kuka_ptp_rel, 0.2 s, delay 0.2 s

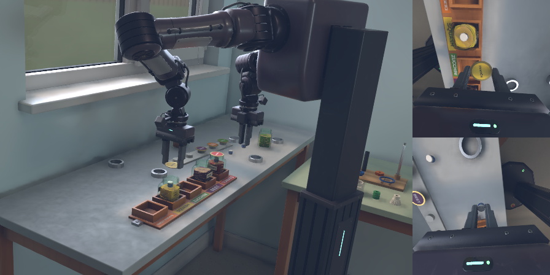R joints 82 31 -112 119 -70 -19 77, 321 -92 930, 0 0 -100, -99 -16 0, 15. L joints 70 77 -104 131 -66 -25 63, 281 276 930, 0 0 -100, 97 24 0, 46. Torso joints 854. Base. Camera -722 1136 1421, 68 -67 -29, -68 -73 9

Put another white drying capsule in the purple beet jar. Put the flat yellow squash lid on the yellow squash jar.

R: PTP_REL {A1 2.20, A2 -11.42, A3 -0.14, A4 -5.38, A5 0.66, A6 4.15, A7 4.58}
R: GRIP(10.2)
L: PTP_REL {A1 -0.67, A2 5.03, A3 -0.65, A4 1.16, A5 1.71, A6 0.36, A7 -3.49}
L: GRIP(42.6)
